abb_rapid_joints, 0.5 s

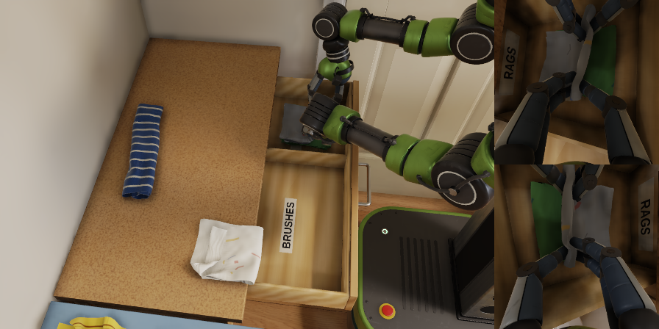R joints 21 -2 83 9 -106 -32, 426 -267 701, 35 38 -86, 93 -1 37, 0, tips 0 -15 144, 12 -1 145, -12 0 145. L joints -39 12 63 33 -79 14, 426 -176 702, 32 -53 -79, -93 0 -37, 0, tips 0 7 146, 12 -7 148, -12 -6 147. Torso joints 644. Base. Camera 464 633 1697, 10 -56 -82, -99 -14 -3
T_ROB_R: MoveAbsJ [21.4,-2.1,83.3,9.2,-105.6,-32.0], vmax, fine, tool0;
T_ROB_R: g_MoveTo 0.0;
T_ROB_R: Set_thumb [0.0,-14.9,143.6];
T_ROB_R: Set_index [11.5,-1.2,145.0];
T_ROB_R: Set_middle [-11.5,-0.1,145.4];
T_ROB_L: MoveAbsJ [-39.3,12.2,63.1,33.3,-78.5,14.3], vmax, fine, tool0;
T_ROB_L: g_MoveTo 0.0;
T_ROB_L: Set_thumb [0.0,7.2,146.4];
T_ROB_L: Set_index [11.5,-7.2,147.7];
T_ROB_L: Set_middle [-11.5,-6.2,147.2];
Set_torso [644.0];
Set_base [0.0,0.0,0.0];

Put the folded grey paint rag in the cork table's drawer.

T_ROB_R: g_MoveTo 28.2;
T_ROB_R: Set_thumb [0.0,-22.1,146.1];
T_ROB_R: Set_index [11.5,21.4,146.7];
T_ROB_R: Set_middle [-11.5,21.7,147.0];
T_ROB_L: MoveAbsJ [-39.2,12.2,63.1,33.3,-78.6,14.2], vmax, fine, tool0;
T_ROB_L: g_MoveTo 26.8;
T_ROB_L: Set_thumb [0.0,22.3,145.7];
T_ROB_L: Set_index [11.5,-20.7,146.9];
T_ROB_L: Set_middle [-11.5,-20.6,147.1];
